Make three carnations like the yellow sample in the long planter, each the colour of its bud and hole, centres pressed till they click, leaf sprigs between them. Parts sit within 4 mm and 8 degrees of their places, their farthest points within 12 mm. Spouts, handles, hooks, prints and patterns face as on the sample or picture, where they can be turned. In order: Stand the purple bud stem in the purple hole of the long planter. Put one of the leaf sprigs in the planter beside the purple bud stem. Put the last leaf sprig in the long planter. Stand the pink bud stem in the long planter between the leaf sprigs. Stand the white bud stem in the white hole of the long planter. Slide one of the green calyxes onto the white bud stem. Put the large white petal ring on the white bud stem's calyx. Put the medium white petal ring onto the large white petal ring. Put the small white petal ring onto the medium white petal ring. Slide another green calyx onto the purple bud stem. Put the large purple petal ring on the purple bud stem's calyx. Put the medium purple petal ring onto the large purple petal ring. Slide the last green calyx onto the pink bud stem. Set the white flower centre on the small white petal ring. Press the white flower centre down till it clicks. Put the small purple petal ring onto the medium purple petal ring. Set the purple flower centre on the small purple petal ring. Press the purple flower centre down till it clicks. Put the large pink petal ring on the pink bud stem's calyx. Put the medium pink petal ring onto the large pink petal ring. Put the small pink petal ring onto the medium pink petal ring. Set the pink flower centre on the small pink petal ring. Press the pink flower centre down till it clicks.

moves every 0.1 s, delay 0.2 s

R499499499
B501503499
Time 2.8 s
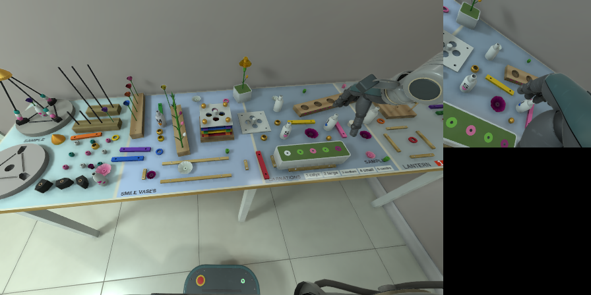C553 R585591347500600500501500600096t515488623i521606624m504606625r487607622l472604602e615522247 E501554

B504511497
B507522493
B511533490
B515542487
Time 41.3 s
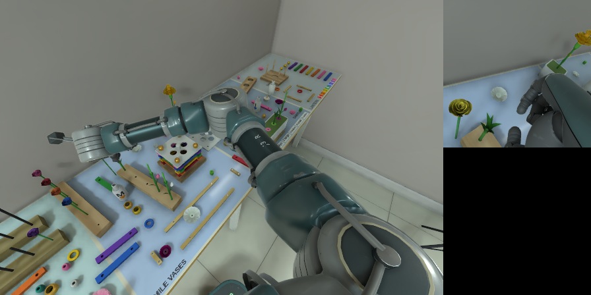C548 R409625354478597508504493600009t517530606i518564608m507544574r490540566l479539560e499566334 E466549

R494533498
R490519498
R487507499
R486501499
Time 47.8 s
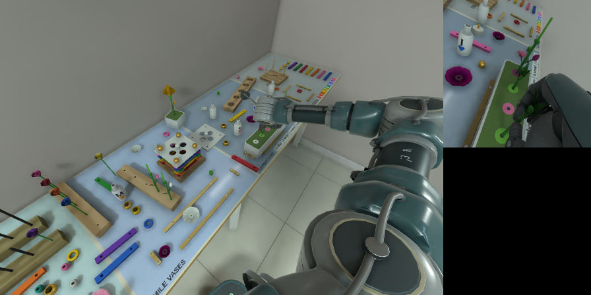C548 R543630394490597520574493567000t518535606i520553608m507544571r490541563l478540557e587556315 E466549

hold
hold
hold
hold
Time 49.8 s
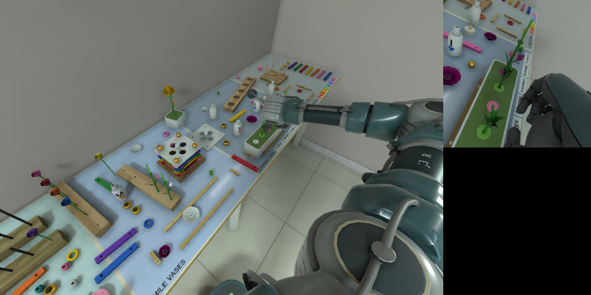C548 R547617389490597521572493569010t518529606i518565608m506544574r490540566l479539560e594553308 E466549

R477493503500482499500
R476495502500481499500
R476496501500481500500
R476496500501481500500
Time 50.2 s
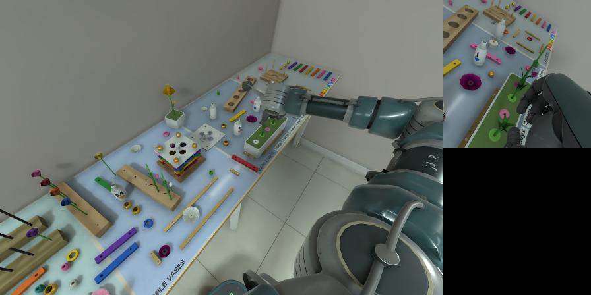C548 R538614391486598517554493584010t518529606i518565608m506544574r490540566l479539560e594553308 E466549

R476496499501482500500
R475495498500482500500
R475495497500481500500
R476495496500481500500
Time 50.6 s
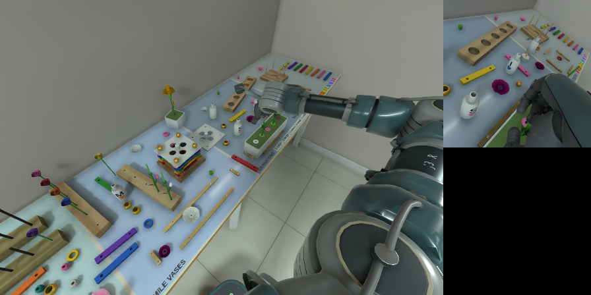C548 R526612391482598512525493596010t518529606i518565608m506544574r490540566l479539560e593553309 E466549

R477495494500482500500
R477494493500482500500
R476494492500481500500
R477494491500481500500
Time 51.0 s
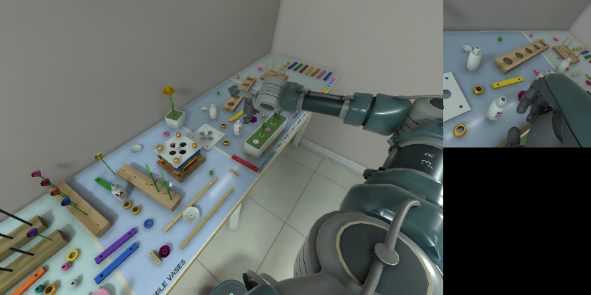C548 R517611389480598507501493600010t518529606i518565608m506544574r490540566l479539560e592553311 E466549

R478494490500482500500
R478493489501482500500
R478493487501481500500
R479493486500481500500
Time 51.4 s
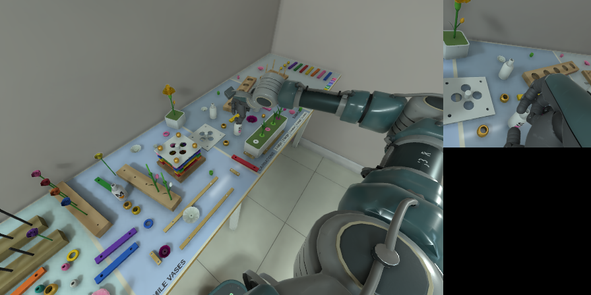C548 R506608385479598501470492595010t518529606i518565608m506544574r490540566l479539560e591553312 E466549

R480493486500482500500
R480493485500482500500e496497505
R481493484500481500500e495497506
R481493484500481500500e494499507
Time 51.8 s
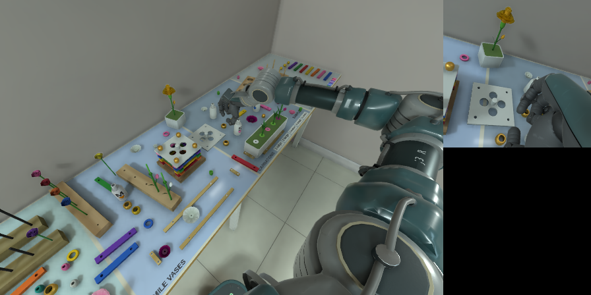C548 R497606379480598495444492583010t518529606i518565608m506544574r490540566l479539560e589553314 E466549

R481493483500481500500e494500507
R482493483501481500500e493500507
R482493483501482500500e493499508
R482493482500482499500
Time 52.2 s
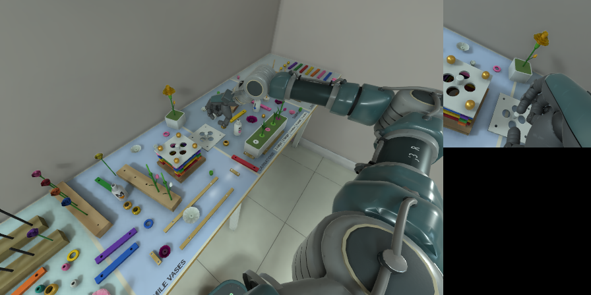C548 R489603372482598491423492564010t518529606i518565608m506544574r490540566l479539560e586552317 E466549

R482493482500481499500
R482493482500481500500
R482493481500481500500
R482494481500481500500
